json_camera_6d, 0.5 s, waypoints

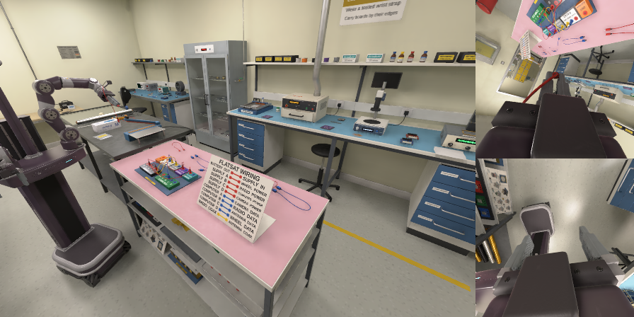R -1109 150 975, 3 88 47, -34 45 -82, 94. L -872 -394 1430, 76 64 2, 18 -25 95, 11. Base. Camera 773, -3 -88 -47
{"right": {"position": [-1.109, 0.150, 0.975], "rotation": [0.938, 0.137, -0.318, -0.345, 0.453, -0.822], "gripper": 0.094}, "left": {"position": [-0.872, -0.394, 1.430], "rotation": [-0.617, 0.724, 0.308, 0.185, -0.247, 0.951], "gripper": 0.011}, "base": [0.000, 0.000, 0.000]}

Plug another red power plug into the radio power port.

{"right": {"position": [-1.109, 0.150, 0.975], "rotation": [0.938, 0.138, -0.317, -0.345, 0.454, -0.822], "gripper": 0.094}, "left": {"position": [-0.852, -0.355, 1.403], "rotation": [-0.666, 0.617, 0.418, 0.265, -0.328, 0.907], "gripper": 0.000}, "base": [0.000, 0.000, 0.000]}
